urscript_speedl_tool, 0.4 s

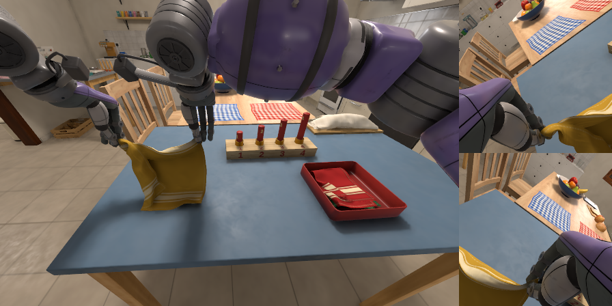R -75 189 336, 1 100 -1, -6 1 100, 0, tips 16 44 122, 22 56 125, 5 52 124, -13 50 122. L -268 188 325, 0 100 -2, 5 -2 -100, 0, tips 14 -42 125, 23 -51 126, 5 -47 126, -12 -47 122. Base. Camera 338, 0 57 82, 100 0 0

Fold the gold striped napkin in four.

speedl(in_tool([0.001, 0.085, 0.076, 0.06, -0.01, 0.00]), a=5) # right
rq_move(255) # right
set_thumb([0.000, 0.000, 0.000]) # right
set_index([0.000, 0.000, 0.000]) # right
set_middle([0.000, 0.000, 0.000]) # right
set_ring([0.000, 0.000, 0.000]) # right
speedl(in_tool([-0.001, -0.088, 0.076, -0.05, 0.00, 0.00]), a=5) # left
rq_move(255) # left
set_thumb([0.000, 0.000, 0.000]) # left
set_index([0.000, 0.000, 0.000]) # left
set_middle([0.000, 0.000, 0.000]) # left
set_ring([0.000, 0.000, 0.000]) # left
set_base([0.000, 0.000, 0.000])
